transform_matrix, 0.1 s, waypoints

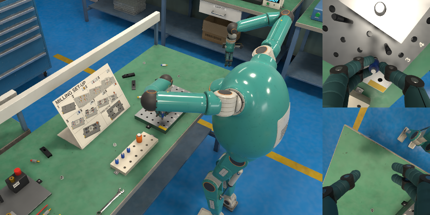R 289 -398 159, 1 0 -100, -54 84 0, 56, tips 0 -37 145, 12 35 147, -12 35 146. L 394 172 66, 4 2 -100, -86 -51 -5, 6, tips 0 12 145, 12 -11 146, -12 -12 146. Base. Camera -370 1297 1311, 43 -62 -66, -82 -58 1
right matrix: -0.839 -0.545 0.007 0.289 -0.545 0.839 0.004 -0.398 -0.008 0.000 -1.000 0.159; gripper: 0.056; thumb: 0.000 -0.037 0.145; index: 0.012 0.035 0.147; middle: -0.012 0.035 0.146
left matrix: 0.508 -0.860 0.041 0.394 -0.861 -0.507 0.024 0.172 0.000 -0.048 -0.999 0.066; gripper: 0.006; thumb: 0.000 0.012 0.145; index: 0.012 -0.011 0.146; middle: -0.012 -0.012 0.146
base: 0.000 0.000 0.000

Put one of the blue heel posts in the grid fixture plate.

right matrix: -0.839 -0.545 0.007 0.288 -0.545 0.839 0.004 -0.397 -0.008 0.000 -1.000 0.159; index: 0.012 0.037 0.147; middle: -0.012 0.037 0.146
left matrix: 0.508 -0.860 0.042 0.393 -0.861 -0.507 0.024 0.172 0.000 -0.048 -0.999 0.065; gripper: 0.000; thumb: 0.000 -0.001 0.140; index: 0.012 0.000 0.142; middle: -0.012 -0.003 0.142
